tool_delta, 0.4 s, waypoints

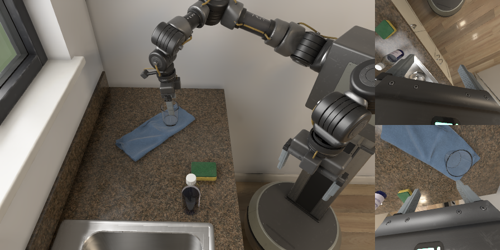R -56 675 776, 11 99 0, 2 0 100, 89. L 285 542 348, 0 100 0, 69 0 -72, 110. Camera 850, 0 72 70, 100 -1 0

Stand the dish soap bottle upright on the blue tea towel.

R474382464501516500489 L500501500500500500500
